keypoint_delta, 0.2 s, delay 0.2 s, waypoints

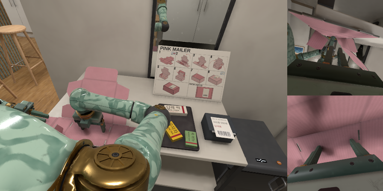R -211 581 460, 2 99 14, 99 0 -12, 90. L -432 541 478, 96 29 -3, 3 1 100, 16. Base. Camera 597, 3 63 78, 100 -5 0

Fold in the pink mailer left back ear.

R500506499500501499500500500 L506501547493511518502501519 B500500500
